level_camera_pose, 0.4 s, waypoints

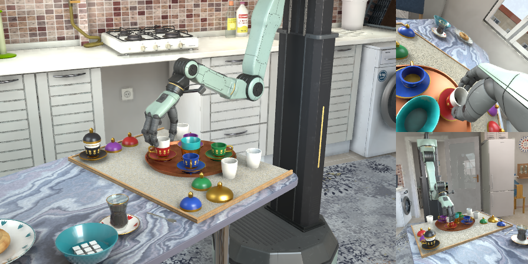R -124 586 1599, -1 100 -1, -75 -1 -66, 54, tips 19 20 149, 31 92 150, 8 94 150, -13 50 69. Base. Camera 671, 0 33 94, 100 0 0
R469647650499600499425499434054t500500500i500500500m500500500r500500500 B500500500

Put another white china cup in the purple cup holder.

R469646650499600499425499434057t500498500i500502500r500498510
